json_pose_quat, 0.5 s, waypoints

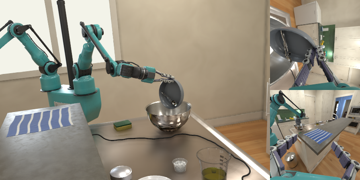R 556 -63 379, -6 98 -17, 98 3 -22, 116. L 91 889 281, -75 57 -32, -33 10 94, 6. Camera 1431 1574 639, -79 -55 -26, -55 83 -9
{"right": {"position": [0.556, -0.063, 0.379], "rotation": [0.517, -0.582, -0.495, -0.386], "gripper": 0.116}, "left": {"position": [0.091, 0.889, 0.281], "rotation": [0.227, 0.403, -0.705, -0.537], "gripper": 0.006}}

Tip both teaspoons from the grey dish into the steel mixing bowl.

{"right": {"position": [0.556, -0.064, 0.380], "rotation": [0.517, -0.581, -0.495, -0.386]}, "left": {"position": [0.140, 0.875, 0.264], "rotation": [0.326, 0.313, -0.624, -0.637], "gripper": 0.000}}
